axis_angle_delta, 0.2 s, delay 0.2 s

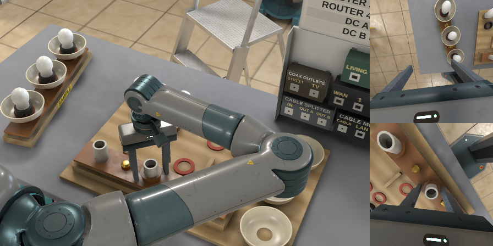R 457 -191 929, 0 0 -100, -67 74 0, 66. L 564 410 1205, 0 0 -100, 0 -100 0, 128. Base. Camera -264 -633 1917, 65 31 -70, 43 -90 -1

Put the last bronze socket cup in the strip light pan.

right position: 0.0 0.0 3.1; rotation: 0.00 0.00 1.00 18.1
left position: 0.0 0.0 0.0
base: 0.0 0.0 0.0
